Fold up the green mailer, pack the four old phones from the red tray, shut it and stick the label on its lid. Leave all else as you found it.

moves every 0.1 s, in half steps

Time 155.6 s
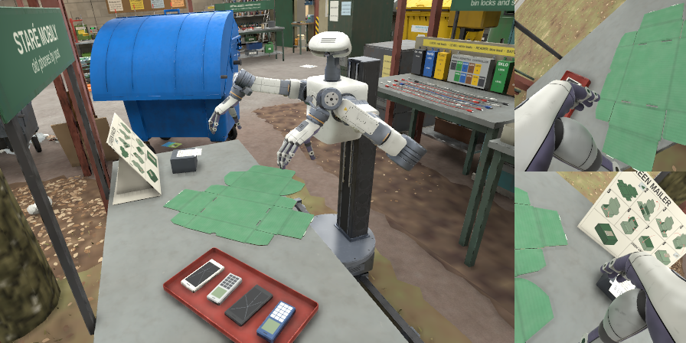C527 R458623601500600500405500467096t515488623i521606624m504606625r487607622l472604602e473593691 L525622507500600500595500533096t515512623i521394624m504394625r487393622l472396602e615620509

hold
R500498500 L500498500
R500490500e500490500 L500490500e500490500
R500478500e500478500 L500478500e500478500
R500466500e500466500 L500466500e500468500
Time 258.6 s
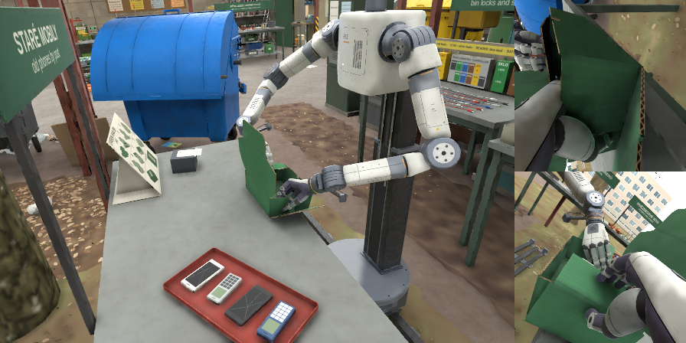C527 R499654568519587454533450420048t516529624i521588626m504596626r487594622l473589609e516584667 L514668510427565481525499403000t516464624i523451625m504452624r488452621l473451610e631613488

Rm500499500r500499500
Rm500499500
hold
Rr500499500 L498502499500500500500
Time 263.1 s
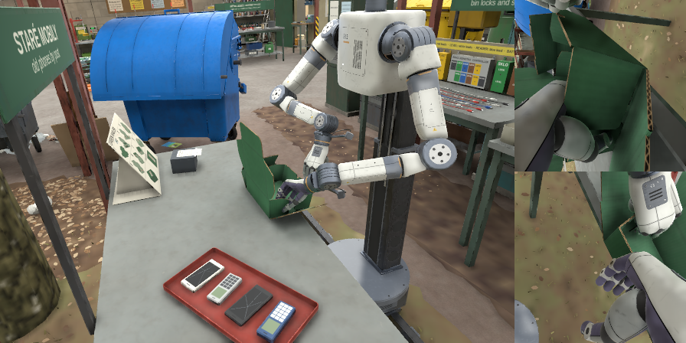C527 R552662547512598516442520421052t515513624i521580625m504581626r488581622l473583609e522602633 L514669509435574483524499403000t515464624i521451625m504452624r488452621l473451610e627613486

hold
hold
R484492492e487488496
R469484485e480482491
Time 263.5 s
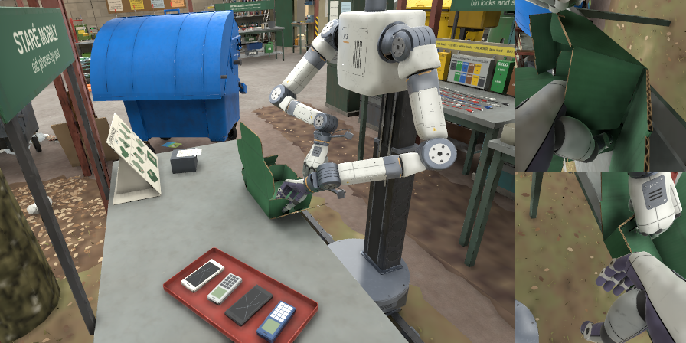C527 R552662547512598516442520421052t515513624i521580625m504580626r488581622l473583609e521601633 L514669510435574483524499403000t515464624i521451625m504452624r488452621l473451610e627613486

R460480482e480482491
R463482485e483484494
R472488489
R484494492 L498502499
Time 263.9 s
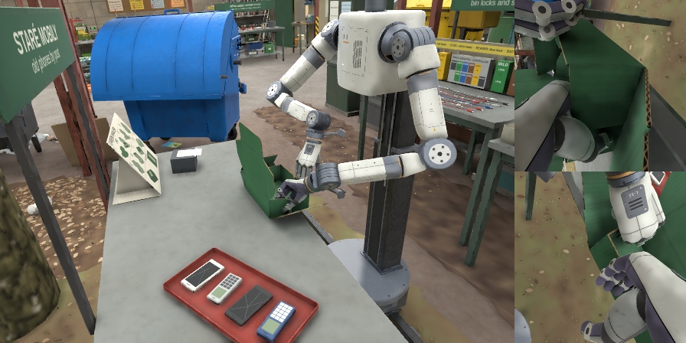C527 R544658544511598516442520421052t515513624i521580625m504580626r488580622l473583609e517598632 L514669510435574483524499403000t515464624i521451625m504452624r488452620l473451610e627613486

R484498492500502500500 L489502496500502500500
R476500490500504500500 L477502494
R469500485 L465502490501504498500
R467500485500504500500 L461502489
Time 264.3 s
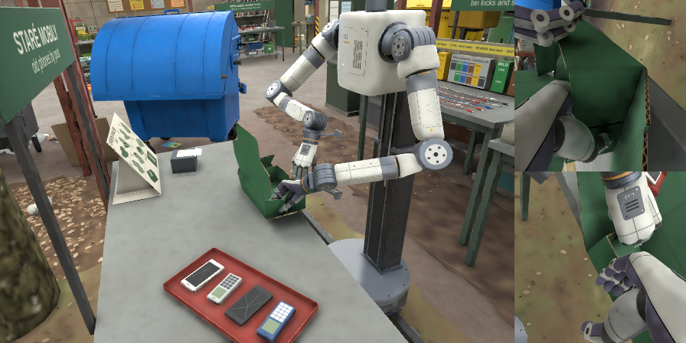C527 R540658542512598516441519422052t515513624i521580625m504580626r488580622l473583609e516597631 L511669509434574484523499403000t515464624i521451625m504452624r488453620l473451610e623613486

R465500484r499502500 L460502487499504502500
R467502485500504500500 L464504488500504506500
R471502486 L468504489499504510500
R475500487500502500500r500502500e492490493 L472506490497502514500
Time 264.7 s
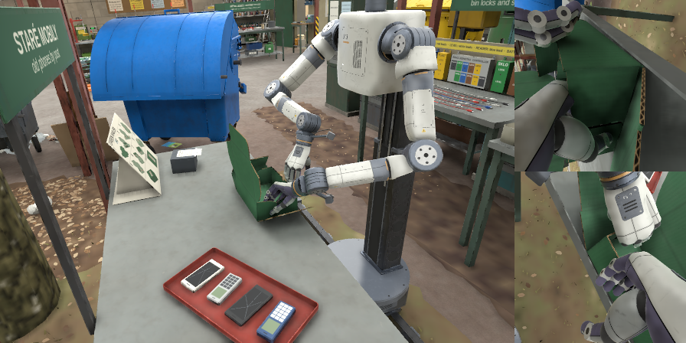C527 R533658538512598515439519423052t515513624i521580625m504580626r487580622l473583609e515596629 L502669506431571486520500402000t515464624i521451625m504452624r488452621l473451610e616613485

R484500492e493492496 L483506494497502516500
Re496496499 L495506496497502516500
L501510498495500515500
R497500503t500494500i500506501m500506500r500508500l500505500 L501512496496500513500
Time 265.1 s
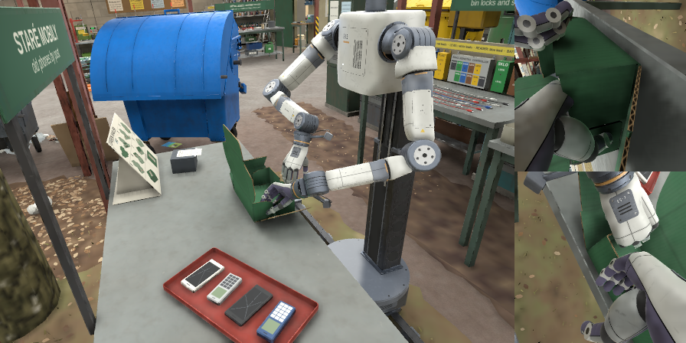C527 R531658538512598515439519423052t515513624i521580625m504580626r487581622l473583609e515594628 L500668505426565485520500402000t515464624i521451625m504452624r488452621l473451610e616614487

R496496518506488496500t500482500i500518501m500518500r500517500l500513498 L503514497
R494490536513474492500t500476499i500521500m500524500r500528499l500518494 Lt503474490i498516493m501505498r500501500
R491486546516466491500t500481498m500519499r500528497l499512495
R488484549513466492500i500509498r500521495l499511494
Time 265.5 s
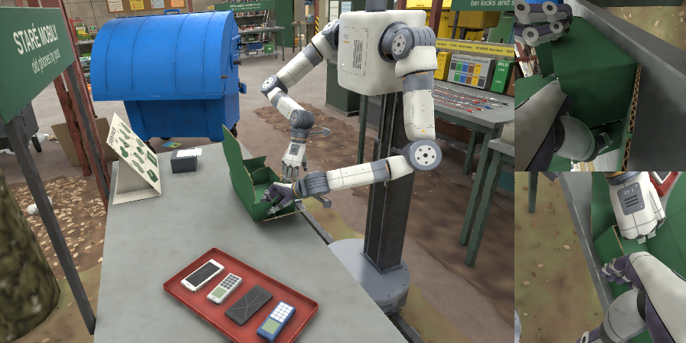C527 R531656545513596524452527417096t515491624i521602625m504603626r489607622l474597606e511590632 L500668505425564484521500402000t516464624i522451625m505452625r488452621l473451610e616614487

R486486548509464492500r499513495l498509495
R483492549506462494500r498507497l499507496
R481496551501462496500r499495502l499503498
R480498548496462499500r500489504e485462552
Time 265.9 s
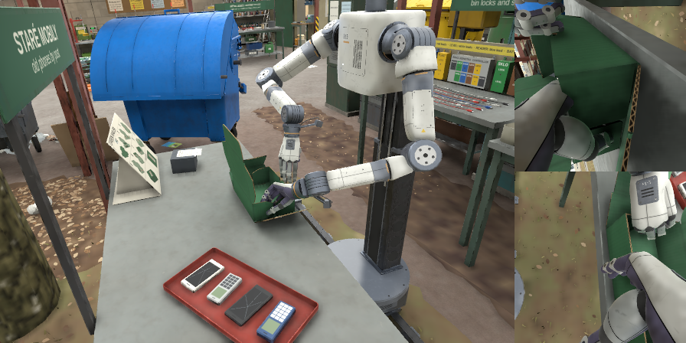C527 R528654554510595531474532409096t515488623i521606624m504606625r487620617l473603603e506583641 L500668505425564484521500402000t516464625i522451625m505452625r488452621l473451610e617614487

R478498545494462498500r500489504
R479498544496464499500
R482498542496464499500r500497501
R482498540494462500500
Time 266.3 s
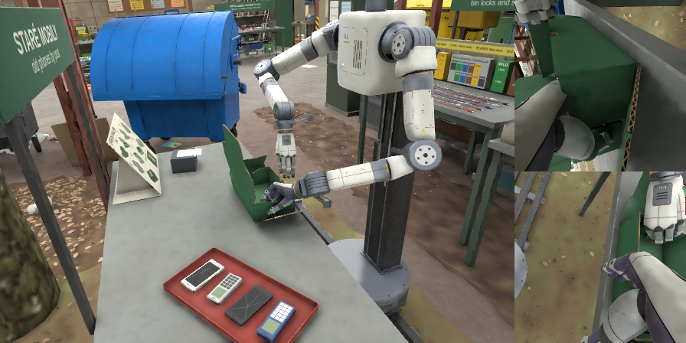C527 R523653565501596528503528404096t515488623i521606624m504606625r487608621l473602604e504575651 L500668505425564484521500402000t516464625i522451625m505452625r488452621l473451610e617614487

R484500541494462500500
R484500541494464498500
R485498539496462499500
R487496540496462499500
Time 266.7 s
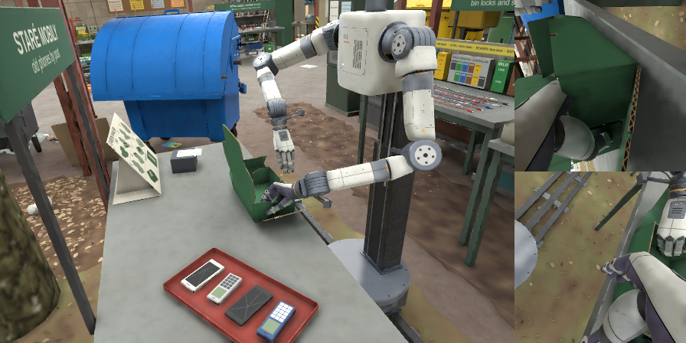C527 R520653573495597524526524407096t515488623i521606624m504606625r488607622l473602604e504569659 L500668505425564484521500402000t516464625i522451625m505452625r488452621l473451610e617614487

R490498541494462498500
R492498537494466498500
R492498523498478499500
R496500507
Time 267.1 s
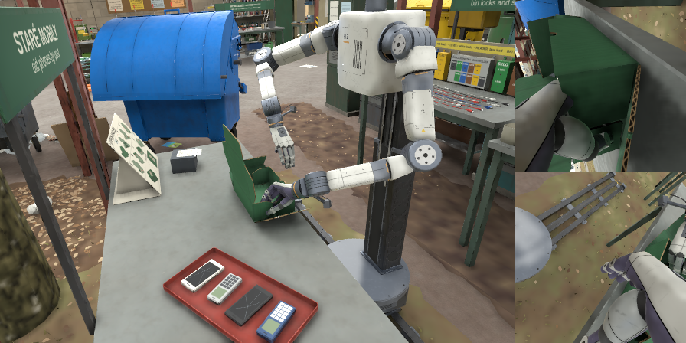C527 R518652581489598518550521416096t515488623i521606624m504606625r488607622l473602604e505565665 L500668505425564484521500402000t516464625i522451625m505452625r488452621l473451610e617614487

R498502499500498500500
hold
hold
hold
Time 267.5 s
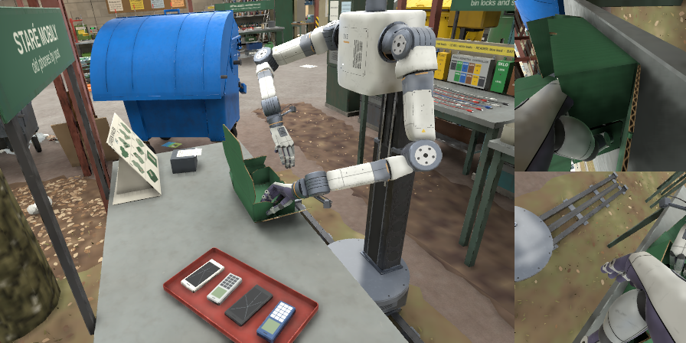C527 R518652582489598517551521416096t515488623i521606624m504606625r488607622l473602604e505565665 L500668505425564484521500402000t516464625i522451625m505452625r488452621l473451610e617614487

R497502497
hold
hold
hold
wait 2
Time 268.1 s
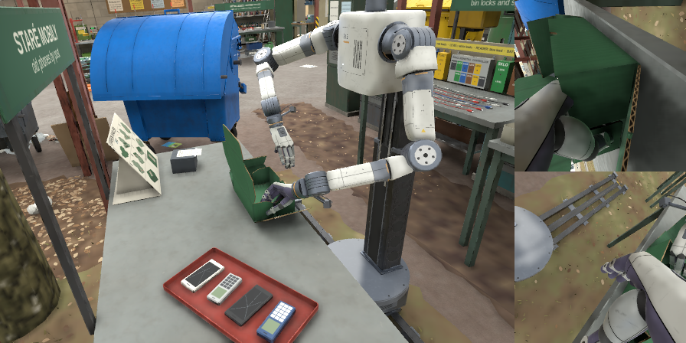C527 R518652582489598518551521416096t515488623i521606624m504606625r488607622l473602603e505565665 L500668505425564484521500402000t516464625i522451625m505452625r488452621l473451610e617614487

hold
hold
hold
hold
hold
hold
hold
hold
hold
hold
Rl499502499
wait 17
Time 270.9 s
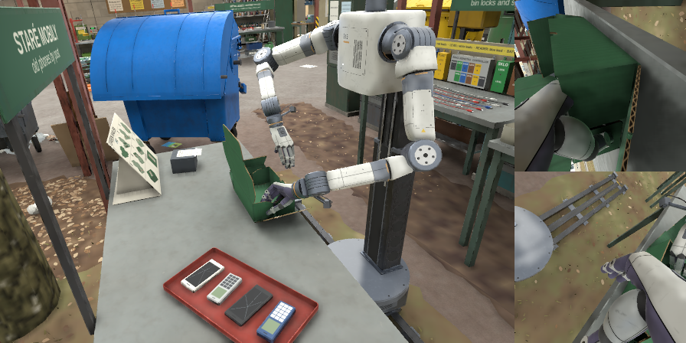C527 R518652582489598518551521416096t515488623i521606624m504606625r488607622l472604602e505565665 L500668505425564484521500402000t516464625i522451625m505452625r488452621l473451610e617614487

hold
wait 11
R494502498488500492500
R492502497474498483500
R490502499467498478500
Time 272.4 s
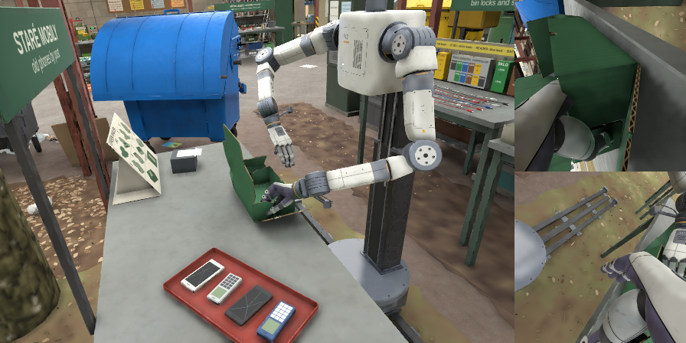C527 R518652581495599509552510415096t515488623i521606624m504606625r488607622l472604602e507566669 L500668505425564484521500402000t516464625i522451625m505452625r488452621l473451610e617614487

R488502498467498478500
R485504499467500480500
R484504499467500480500
R481504500467498480500
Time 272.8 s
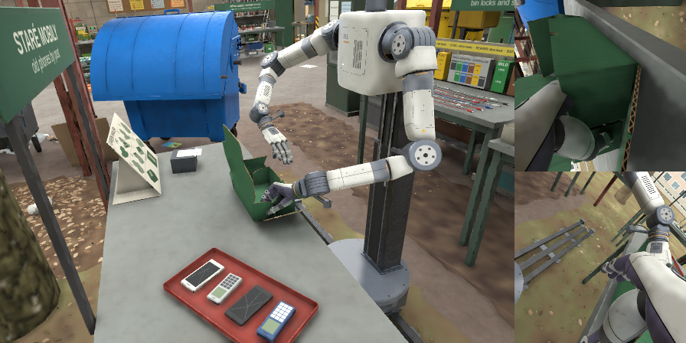C527 R516652580512598482552478417096t515488623i521606624m504606625r488607622l472604602e514572675 L500668505425564484521500402000t516464625i522451625m505452625r488452621l473451610e617614487

R476504496467498480500
R459506490468502481500
R440506484470504482500e506540470
R419506473479508489500e491532453
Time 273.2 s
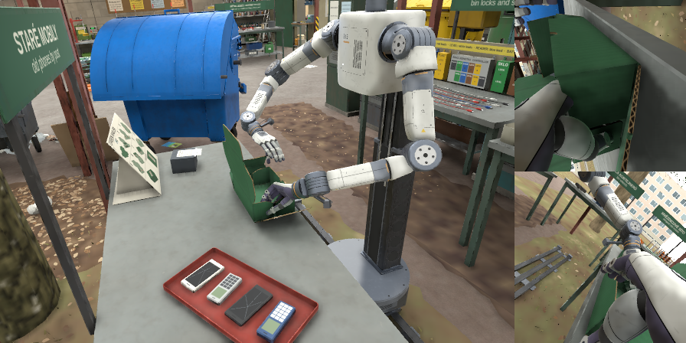C527 R508653578524589462547455424096t515488623i521606624m504606625r488607622l472604602e518581674 L500668505425564484521500402000t516464625i522451625m505452625r488452621l473451610e617614487

R405504462487510494500e479526438
R405502455491510495500e482530428
R419502452491510495500e488532428
R461496447491506495500
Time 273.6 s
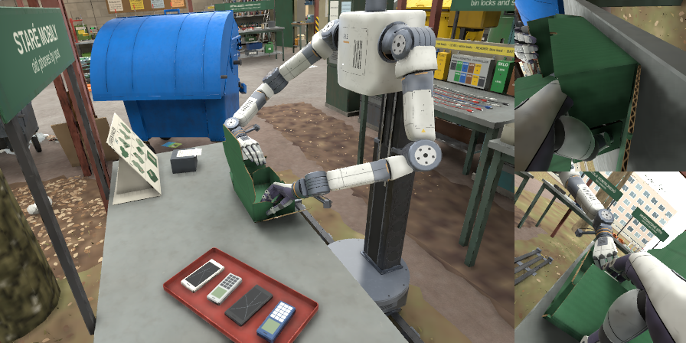C527 R489653568525584452538446425096t515488623i521606624m504606625r488607622l472604602e515588659 L500668505425564484521500402000t516464625i522451625m505452625r488452621l473451610e617614487

R500488443493502496500
R517486444e509518480
R517490451498500499500
R508496471
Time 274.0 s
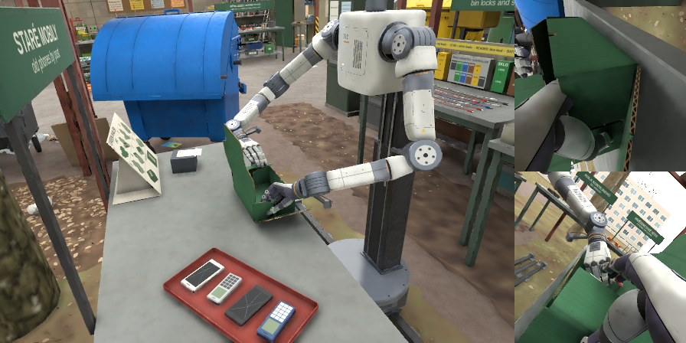C527 R492650558526582449537443427096t515487622i521606624m504606625r488607622l472604602e515591653 L500668505425564484521500402000t517464625i522451625m505452625r488453621l473451610e617614487

R503500486t500504501i500498501m500498500r500497500l500499501
R497504495502502501500
R497506497502504501500t500507502i500496501m500495500r500496500l500497502
R496506499502504501500t500505502
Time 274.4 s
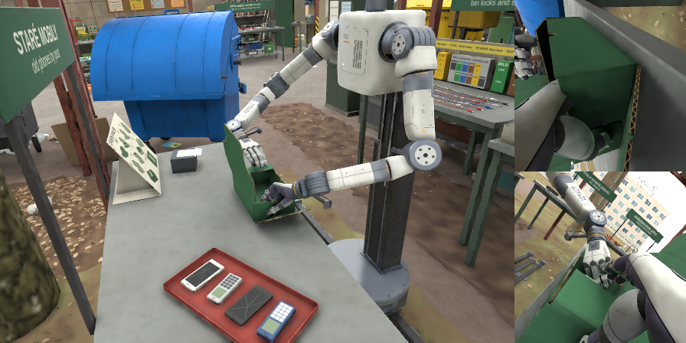C527 R492650557525583450536444426096t515490623i521602625m504603625r488603622l472602603e515591653 L500668505425564484521500402000t517464625i522451625m505452625r488453621l473451610e617614487

R494506498502504501500t500506501i500495500m500495500r500496500
R494506498502504501500t500510502i500497501m500499501r500494500l500496502
R494506498502504501500t500511502i500497501r500495500
R494504498502502501500t499510501i500497501m500499500r500496500l500496502
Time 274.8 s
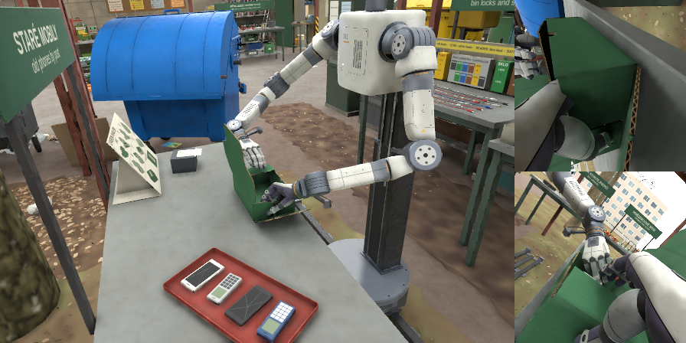C527 R491651557523583450535445424088t516497625i521599626m504601626r488597622l472599605e516592654 L500668505425564484521500402000t517464625i522451625m505452625r488453621l473451610e617614487

R494504498502502501500
R495506496506504502500
R497506497508504503500t499505500i500499500m500499500r500499500l500499501
R495506496507504504500m500499500r500498500
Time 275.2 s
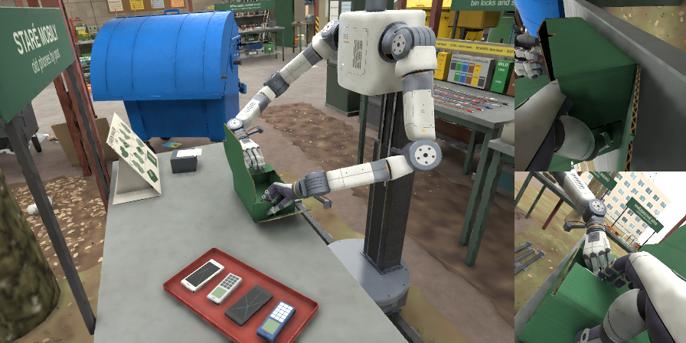C527 R491652558520586453533449421080t517502625i520596627m504599625r488595622l472596607e515591655 L500668505425564484521500402000t517464625i522451625m505452625r488453621l473451610e617614487

R494508498507504504500t499504500i500499500l500499501
R494506498509504503500t499504500i500499500m500498500r500498500l500499501
R494506498509502503500i500498500r500498500l500498501
R494506498509502503500t499504500m500498500
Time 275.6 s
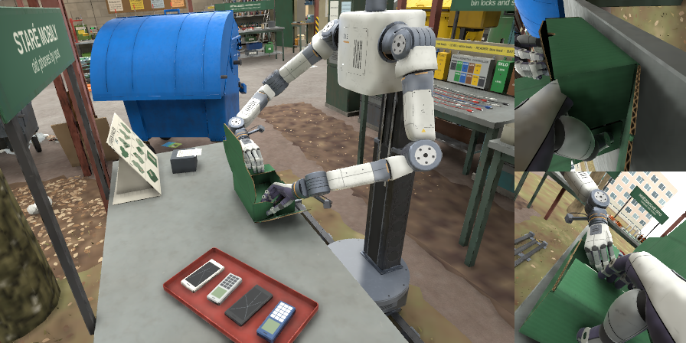C527 R490653558517589458533454417076t516504625i520595626m504597625r488593622l472594607e515589656 L500668505425564484521500402000t517464625i522451625m505452625r488453621l473451610e617614487

R496506499508504503500i500498500m500498500r500498500l500499501
R496506499t499503500i500498500m500498500l500498501
R498504499502500501500t499503500m500498500r500498500
Rt499503500i500498500m500498500r500498500
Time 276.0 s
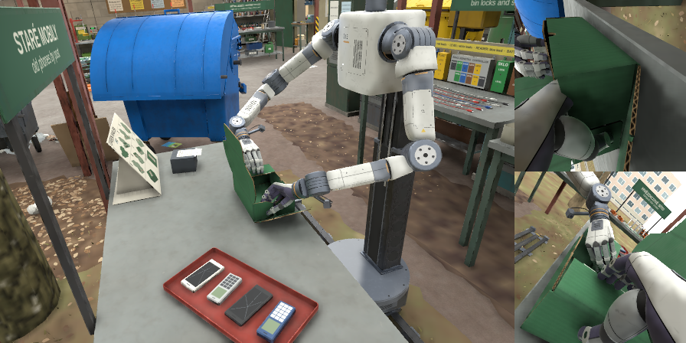C527 R489654558515591460532458415072t516506625i520593626m504595625r488591622l472593608e514588656 L500668505425564484521500402000t517464625i522451625m505452625r488453621l473451610e617614487

Rt500503500i500498500l500499500
Rt500503500r500498500l500499500
Rt500504500i500498500m500498500l500499500
R497504497l500499501
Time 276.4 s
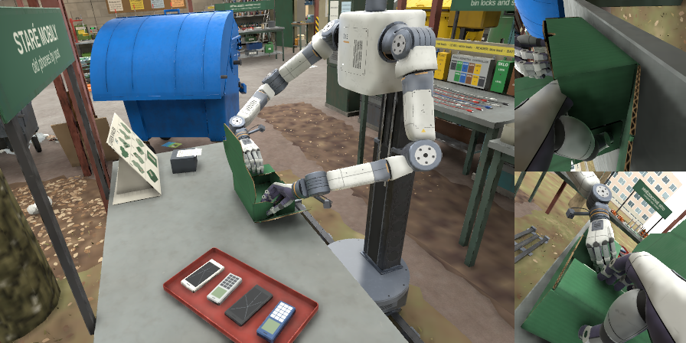C527 R489654558515591461532458415069t516508625i520591626m504593625r488589622l472591608e514588656 L500668505425564484521500402000t517464625i522451625m505452625r488453621l473451610e617614487

Ri500498500r500499500
Rt500504500i500498500m500499500r500498500l500498501
Ri500497500m500498500
hold
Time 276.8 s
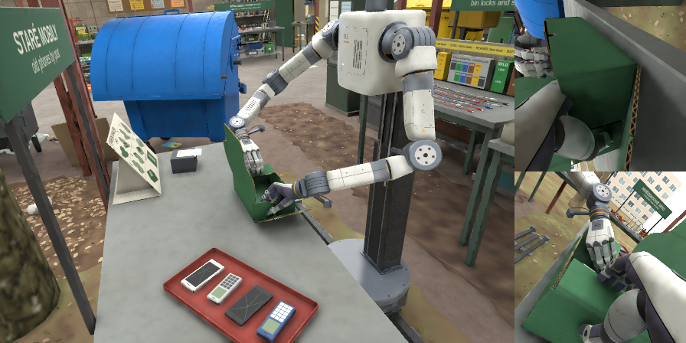C527 R489654558515591461532458415066t516509625i520589626m504591625r488587622l472589609e514588656 L500668505425564484521500402000t517464625i522451625m505452625r488453621l473451610e617614487

Rt499504500r500499500l500499500
R497506495506500502500m500499500r500498500l500499500
R498512493513500504500t499505500i500498500m500499500l500499500
R498516493521500507500e478476490
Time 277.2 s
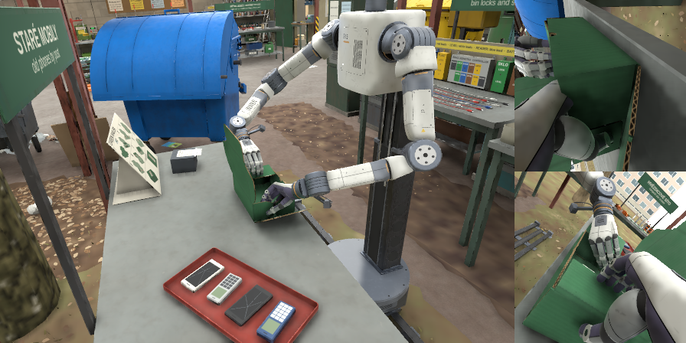C527 R489655558513593466533464413064t516510625i520587626m504590625r488586622l473588609e513587655 L500668505425564484521500402000t517464625i522451625m505452625r488453621l473451610e617614487

R498518493523500508500m500499500l500499500
R496520492523500508500i500499499m500499500
R498520493519500506500t500504499i500498499m500498500r500499500l500498500
R499520496519500506500t500505500m500498500r500498500
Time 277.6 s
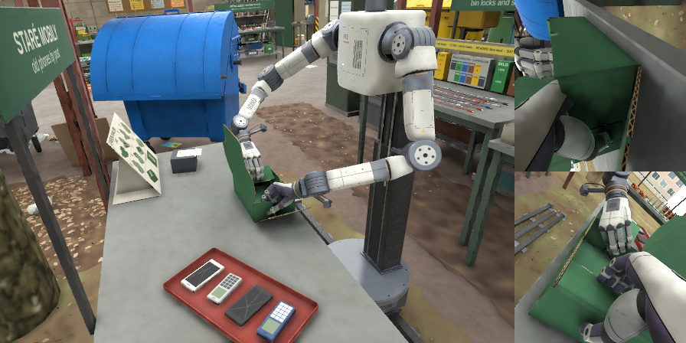C527 R489659558508598481535480408060t515512625i520586625m504588625r488585622l473586609e509583652 L500668505425564483521499402000t517464625i522451625m505452625r488452621l473451610e617614487

R499520497518500508500t500506499i500497500m500497500r500497500l500497500
R498520499516498508500t500506499i500496500m500496500r500496500l500497500
R497524501517498506500t500506499r500496500l500497500
R495526503517496506500t500506500i500495500m500496500r499496500l500497500
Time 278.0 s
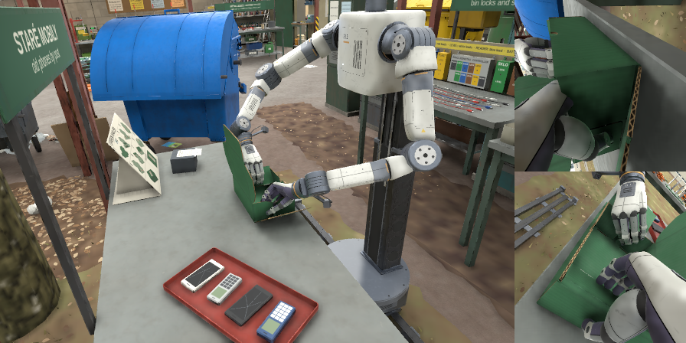C527 R489664559503600494536493407051t516517624i520582625m504584625r488581622l473582609e506580649 L500668505425564483521499402000t517464625i522451625m505452625r488452621l473451610e617614487

R495526503515496505500t500506500i500495500m500496500r499496500l500497500
R497522503513494504500l499497500
R496518505511492504500t500505500i501496500m500496500r500496500l499496500
R494514504508492503500t500505500i501496500l500496500e493492483
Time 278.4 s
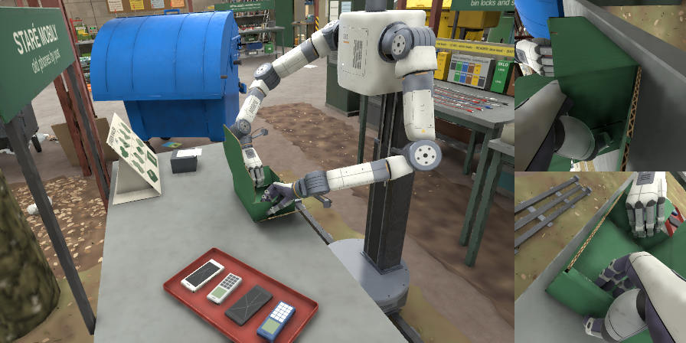C527 R488667560500600502540502408043t516521624i520578625m504581625r487577622l472579609e505579645 L500668505425564483521499402000t517464625i522451625m505452625r488452621l473451610e617614487

R495512503507490504500i500496500m500497500r500496500e494494485
R497510503507490504500t500504499i500495499m500497499r500496500l500497500e496496488
R497508503506488502500t500504499m500496499r500496500l500497500
R496504505506488502500i500496500l500497500
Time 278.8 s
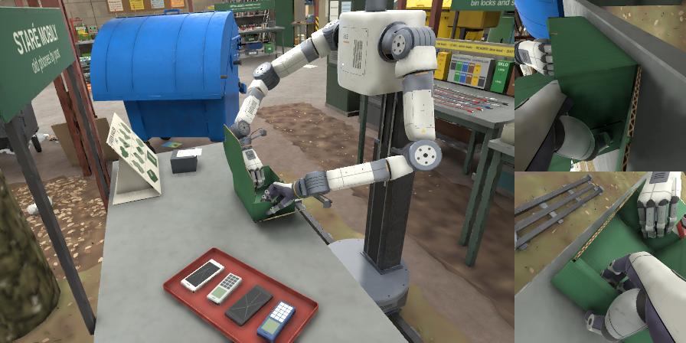C527 R487669562497600506548507413033t516527623i521574625m504576625r487571622l473574609e504578642 L500668505425564483521499402000t517464625i522451625m505452625r488452621l473451610e617614487

R496504505504488501500m500498500
Rt500501500i500497500m500498500r500499500l500498500
R498502499502498501500t500502500i500496500r500498500l500498500
Rt500504499i500496499m500498500l500498500
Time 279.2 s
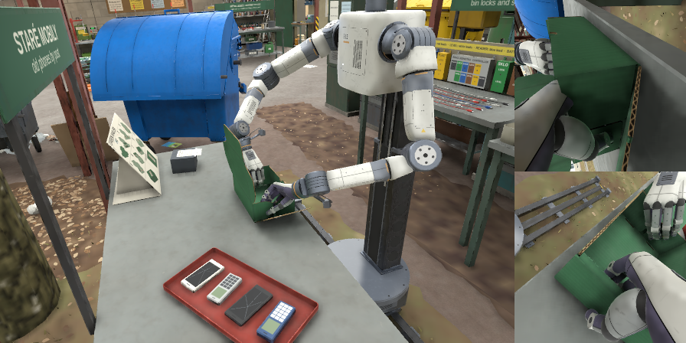C527 R487669562495600507551509415029t516529623i521572625m504573624r487570622l473572609e504578641 L500668505425564484521500402000t517464625i522451625m505452625r488452621l473451610e617614487

Rt500505499i500495499m500498500r500498500l500498500
Rt500505499i500495499m500497500 L499502497500500500500
Rt500505499i500495500r500499500l500498500
Rt500506499i500494500m500497500r500498500
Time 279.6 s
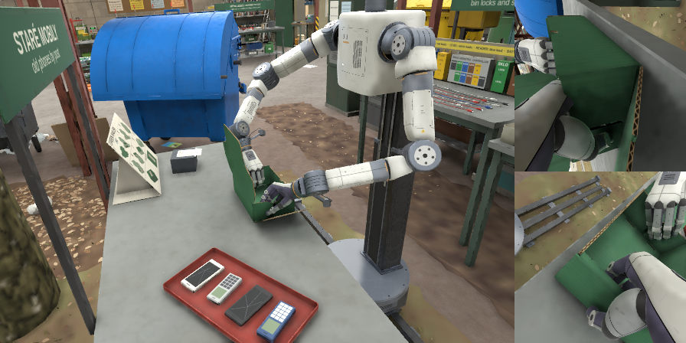C527 R487669562496600508551509415023t516532623i521570625m504571624r487568622l473570609e504578641 L500668505426566483522499402000t516464625i522451625m505452625r488452621l473451610e616614487

Rt500507498i500494499m500497500l500498500
Rt500509498i500493499m500497500r500498500l500498500
Rt501510497i500493498m500497499r500497500l500497500
Rt501511497i500493498m500497499
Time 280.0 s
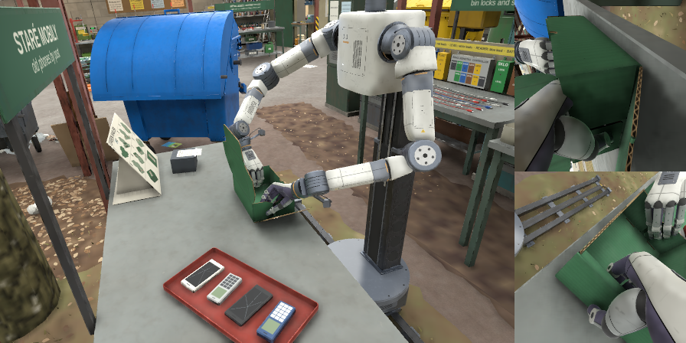C527 R487669563495600508551509415016t516535622i521566625m504567624r487565622l473567609e504578641 L499668505426565483521500402000t517464625i522451625m505452625r488452621l473451610e617614487

Rt501512496i500492498m500497499r500498500l500498500
Rt501513496m500497500
Rt501513495i500491498r500499500l500499500
Rt501514495i499490498m500498500r500498500l500498500
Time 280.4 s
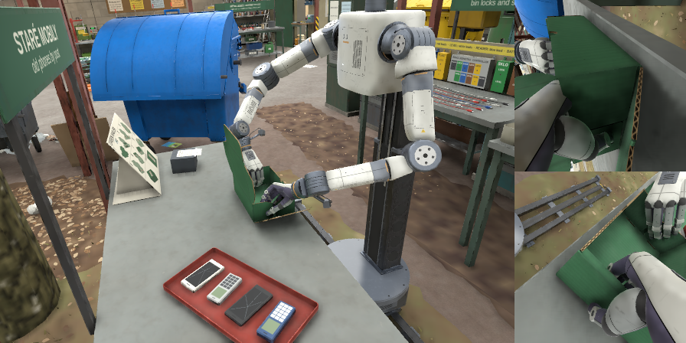C527 R487669563495600508551509415011t517538622i521565625m504564624r487563622l473566609e504578641 L499668505425564483521500402000t517464625i522451625m505452625r488452621l473451610e617614487

Rt501515494i499489497m500497499
Rt501516494i499489496r500498500
Rt501517493i500488496m500497499l500498500
Rt502518493i500488496
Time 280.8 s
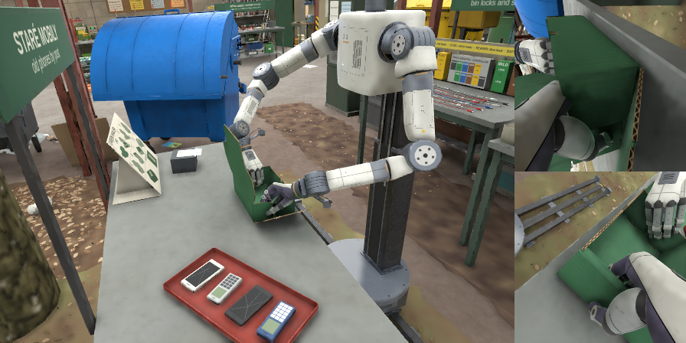C527 R487669563495600508551509415008t516539622i521563624m504561623r487561622l473563609e504578641 L499668505425564483521500402000t517464625i522451625m505452625r488453621l473451610e617614487

Rt502519492i500487496m500497499r500499500
Rt502520492i499486496
Rt502520491i499485495m500496499r500499500
Rt502521490i499484494m500496499r500499500l499499500
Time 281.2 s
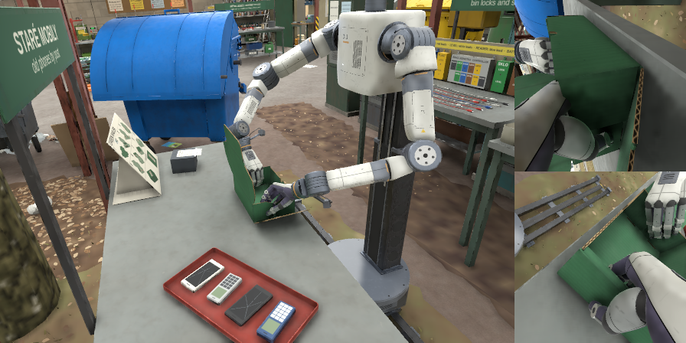C527 R487669563495600508551509415006t516541622i521563625m504561623r487560622l473562609e504578641 L499668505425564483521499402000t516464625i522451625m505452625r488453621l473451610e617614487

Rt502522490i499483494m500495499r500498500l499498500
Rt502523489i499482494
Rt502524488m500495498l500499500
R503498499t503525487i499481493m500494498r500499500l500499500
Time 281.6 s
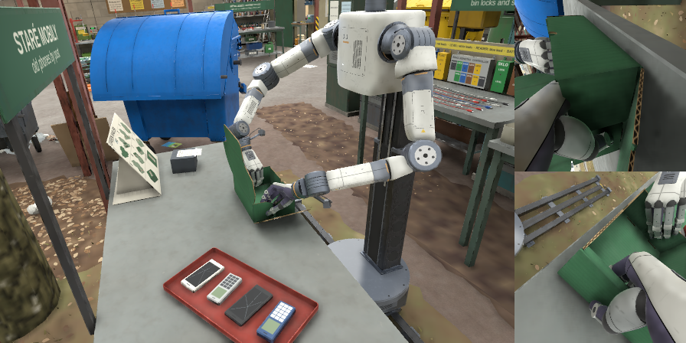C527 R487669563495600508551509415005t516541622i521562625m504560623r487559622l472561609e504578641 L499668505425564483521499402000t517464625i522451625m505452625r488453621l473451610e617614487

R504498501500498500500t503525488r500499500
hold
R501498498500498500500
R500498500496498499500t503525488i500480493m501493498r500499500l500499500
